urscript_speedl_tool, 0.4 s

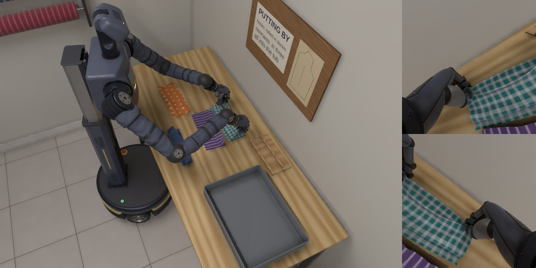R 221 1359 1091, 0 100 9, 89 -4 45, 0, tips 14 46 123, 22 51 126, 2 48 126, -13 47 121, -28 49 109. L 146 1357 1276, 6 100 -6, -89 3 -45, 0, tips 13 -46 121, 19 -57 126, 3 -55 124, -12 -50 122, -28 -53 109. Base. Camera 1414, 1 79 61, 100 -1 0

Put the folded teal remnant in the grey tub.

speedl(in_tool([-0.001, -0.002, -0.015, 0.00, 0.00, 0.00]), a=5) # right
rq_move(255) # right
set_thumb([0.000, 0.000, 0.000]) # right
set_index([0.000, 0.000, 0.000]) # right
set_middle([0.000, 0.000, 0.000]) # right
set_ring([0.000, 0.000, 0.000]) # right
set_little([0.000, 0.000, 0.000]) # right
speedl(in_tool([0.003, 0.003, -0.015, 0.00, 0.00, 0.00]), a=5) # left
rq_move(255) # left
set_thumb([0.000, 0.000, 0.000]) # left
set_index([0.000, 0.000, 0.000]) # left
set_middle([0.000, 0.000, 0.000]) # left
set_ring([0.000, 0.000, 0.000]) # left
set_little([0.000, 0.000, 0.000]) # left
set_base([0.000, 0.000, 0.000])
